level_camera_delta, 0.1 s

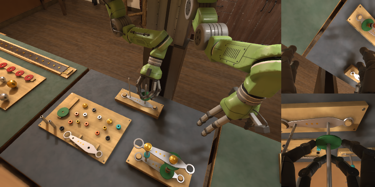R 25 572 460, -27 82 -51, 89 0 -46, 50, tips 18 -31 147, 18 34 146, -18 6 146, -18 -5 146. L 279 459 247, 0 100 0, -99 0 -16, 126, tips 18 74 147, 18 -74 147, -18 -74 147, -18 74 147. Base. Camera 1540, 1 77 64, 100 -1 0

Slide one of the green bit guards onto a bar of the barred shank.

R501539501500500500485t500510498i500485497m500489495r500511495 L500500500
